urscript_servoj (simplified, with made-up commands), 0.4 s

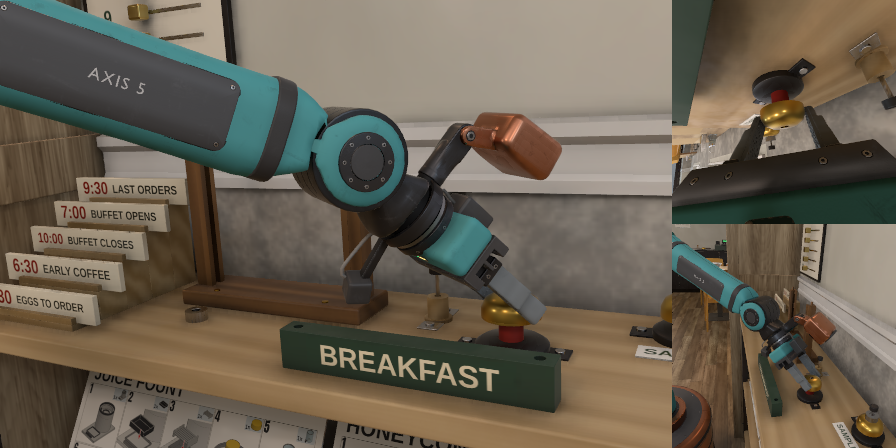R joints 24 -1 113 1 21 -1, 720 -296 912, 66 -29 -69, 41 91 0, 57. Camera 151 -645 1129, 68 70 -20, 71 -71 -7
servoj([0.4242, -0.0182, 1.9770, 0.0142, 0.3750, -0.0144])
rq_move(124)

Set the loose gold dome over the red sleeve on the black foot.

servoj([0.4243, -0.0138, 1.9848, 0.0152, 0.3636, -0.0151])
rq_move(147)
